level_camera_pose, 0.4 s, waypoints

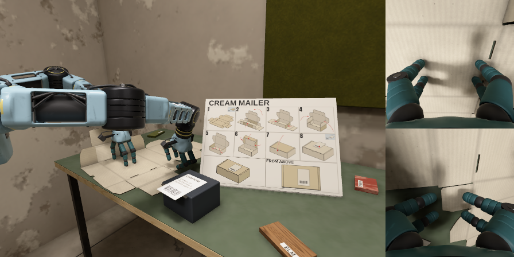R -77 352 802, -24 94 25, -65 -34 68, 39, tips 19 -28 112, 19 28 113, -19 28 112, -19 -28 112. L -310 358 893, 1 100 0, -69 0 72, 90, tips 19 54 131, 19 -53 131, -19 -53 131, -19 53 131. Base. Camera 374, -1 26 97, 100 4 0
R481588451476594525435466568039t500500500i500500500m500500500r500500500 L422589473501600500431500572090t500500500i500500500m500500500r500500500 B500500500

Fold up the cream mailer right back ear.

R478592454476594525435466568040t500499501 L422593473500600500431500572089t500497500i500499500m500499500r500498500
